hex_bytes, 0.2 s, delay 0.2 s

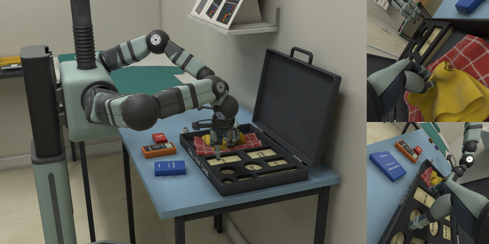R 86 585 1233, -1 100 0, -7 0 100, 81, tips 12 -11 103, 17 87 105, 4 89 105, -10 90 102. L 144 659 1446, 3 100 0, -32 1 95, 2, tips 13 -32 104, 18 -47 106, 3 -46 105, -11 -43 103. Base. Camera 1484, -1 37 93, 100 2 0

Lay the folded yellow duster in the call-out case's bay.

8008008008008008000008008008008008008008008008008008008008027F0817800800800FFF800800800800800800800800800800800800800800800
